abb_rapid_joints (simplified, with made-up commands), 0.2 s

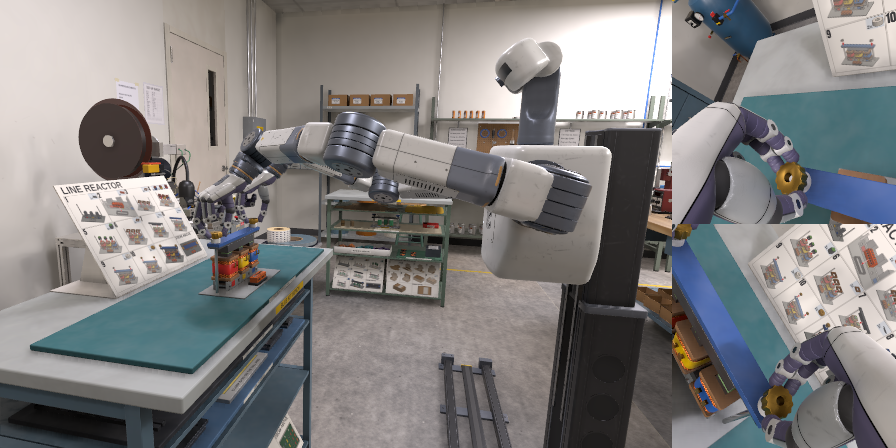R joints 83 20 -58 57 66 -73 1, 747 -121 1026, 0 0 -100, 87 50 0, 24, tips 15 28 124, 24 66 126, 7 67 126, -10 40 66, -21 39 59. L joints 105 4 -110 47 77 -81 83, 750 91 1027, 0 0 -100, -78 -63 0, 23, tips 15 -28 125, 24 -66 126, 6 -66 126, -10 -41 66, -21 -39 59. Torso joints 648. Base. Camera 277 977 1223, 20 -96 -18, -98 -21 2
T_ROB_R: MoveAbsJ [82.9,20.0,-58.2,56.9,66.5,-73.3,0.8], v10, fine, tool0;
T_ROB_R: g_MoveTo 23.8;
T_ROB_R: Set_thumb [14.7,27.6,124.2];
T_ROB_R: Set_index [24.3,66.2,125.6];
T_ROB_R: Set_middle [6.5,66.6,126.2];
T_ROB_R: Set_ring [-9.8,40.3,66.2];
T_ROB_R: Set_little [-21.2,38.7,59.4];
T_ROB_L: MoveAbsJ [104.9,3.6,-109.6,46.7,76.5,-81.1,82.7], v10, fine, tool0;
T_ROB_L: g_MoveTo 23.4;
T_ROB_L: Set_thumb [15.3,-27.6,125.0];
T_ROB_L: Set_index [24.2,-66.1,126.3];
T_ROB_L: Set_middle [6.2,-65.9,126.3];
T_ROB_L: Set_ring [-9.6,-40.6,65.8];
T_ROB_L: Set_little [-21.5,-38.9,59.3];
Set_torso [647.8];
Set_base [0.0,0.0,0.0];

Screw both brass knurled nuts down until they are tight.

T_ROB_R: MoveAbsJ [83.1,19.9,-58.5,57.2,65.8,-73.9,2.5], v10, fine, tool0;
T_ROB_R: g_MoveTo 9.5;
T_ROB_R: Set_thumb [15.7,32.7,122.2];
T_ROB_R: Set_index [23.6,63.6,125.3];
T_ROB_R: Set_middle [6.0,63.2,123.7];
T_ROB_R: Set_ring [-9.9,39.8,65.5];
T_ROB_R: Set_little [-20.9,38.6,59.3];
T_ROB_L: MoveAbsJ [105.0,4.5,-109.3,47.9,76.7,-80.5,82.1], v30, fine, tool0;
T_ROB_L: g_MoveTo 8.4;
T_ROB_L: Set_thumb [16.3,-40.5,120.0];
T_ROB_L: Set_index [22.6,-60.8,123.3];
T_ROB_L: Set_middle [6.2,-62.1,122.7];
T_ROB_L: Set_ring [-9.7,-40.6,64.3];
T_ROB_L: Set_little [-21.1,-39.3,59.1];
Set_base [0.0,-0.1,0.0];
